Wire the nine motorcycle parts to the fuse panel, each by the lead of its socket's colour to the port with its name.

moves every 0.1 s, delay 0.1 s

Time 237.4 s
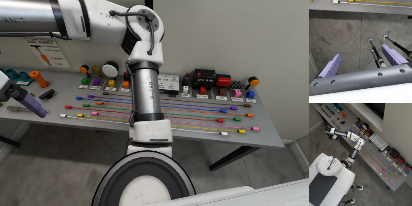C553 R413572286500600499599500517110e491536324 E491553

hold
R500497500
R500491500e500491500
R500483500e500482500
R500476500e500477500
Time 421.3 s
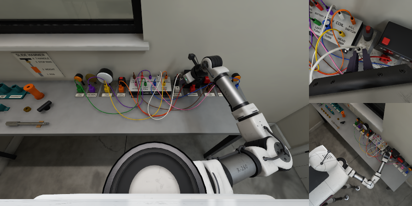C555 R538638379466584543579501561012e583601268 E500555

R495526506503503501500
R498515503
hold
hold
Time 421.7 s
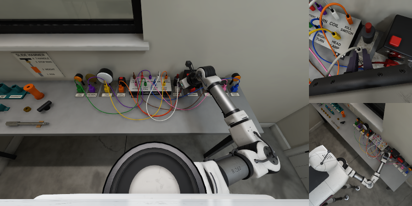C555 R536647381467582547581500558012e581609267 E500555

hold
hold
R500504499
R499509499
R499511499
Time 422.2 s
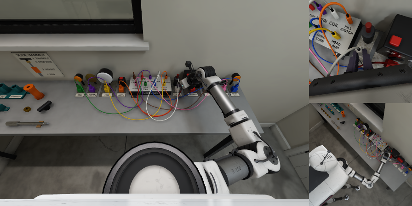C555 R536647381467582547581500558012e580609267 E500555

R500510500
R501506500
R500504500
hold
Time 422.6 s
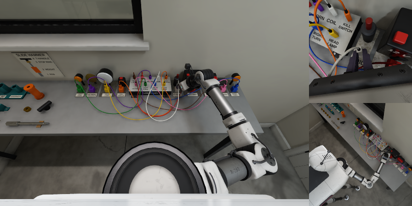C555 R536650381466581548581499558012e580611266 E500555

hold
R500511500
R499518501
R499519501
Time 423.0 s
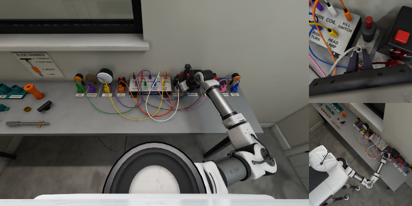C555 R536652381466581548581500558012e580612266 E500555

R499517501
R499512501
R500506500
R500502500
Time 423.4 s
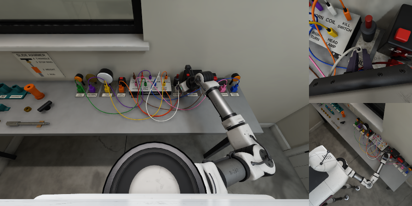C555 R536652382466580549581500558012e579613266 E500555

R500499500498500499500
R500498500
hold
hold
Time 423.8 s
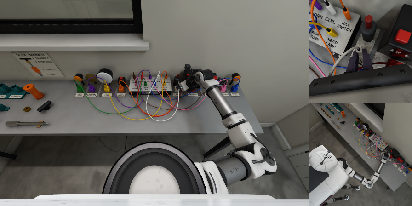C555 R536652381467582547581500558012e580611266 E500555

R500498499500500500511
hold
hold
hold
hold
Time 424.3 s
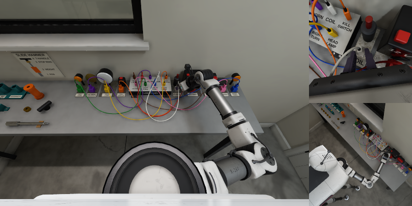C555 R536651381467582547581500558023e580611266 E500555

hold
R502492497
R506477491
R508463485500500500504
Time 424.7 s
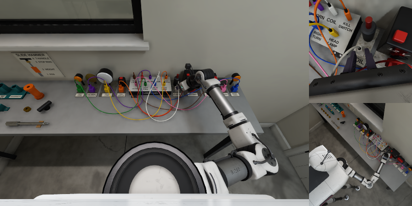C555 R536649380467582547581500558023e580610266 E500555

R506454480498498499500
R498449477495495497515
R486447475493492494500
R475448474491490492528
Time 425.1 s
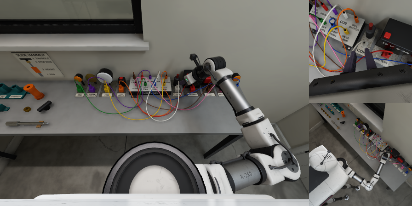C555 R537629371467585542579500562028e584600262 E500555

R468449474489488491500
R465451474489487490517
R462453475489486489500
R461453475490486489515
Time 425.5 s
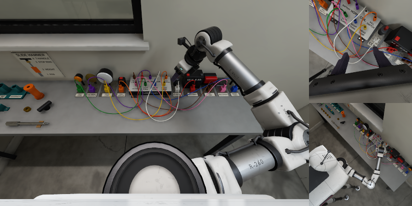C555 R524607360475594524567499574066e586580270 E500555

R461453476490486488500e482436528
R462455476491486488513e476427522
R463456476492487488500
R466459478493488488511
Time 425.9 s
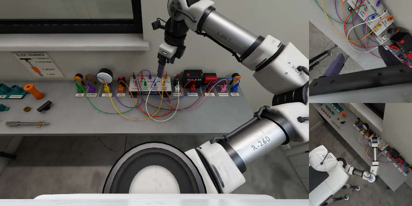C555 R508588349489599507550499586093e579553282 E500555

R469463481494489489500
R474469484495491491506
R479474486496493493500
R486483490498495495500
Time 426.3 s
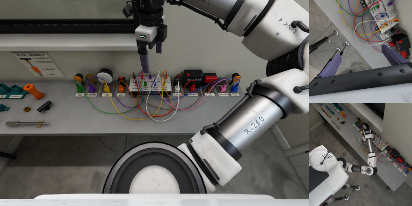C555 R496573341504600498537500593110e567536290 E500555

R493493496
hold
R501500500499500500500
R501500500
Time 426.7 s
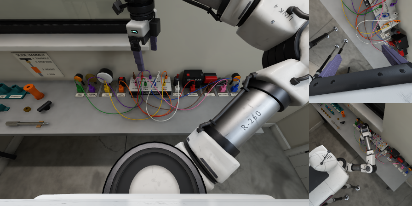C555 R493570339508600497534500594110e562532292 E500555

hold
hold
hold
hold
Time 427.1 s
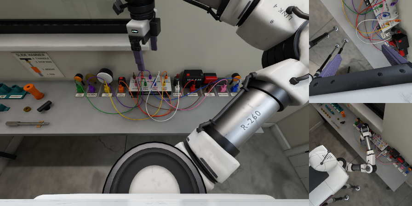C555 R494570339508600497534500594110e562532292 E500555

hold
hold
hold
hold
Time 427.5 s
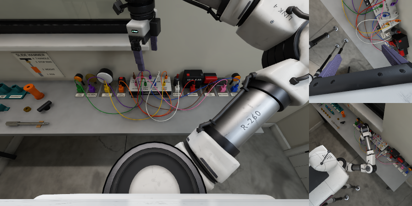C555 R494570339508600497534500594110e562532292 E500555

done
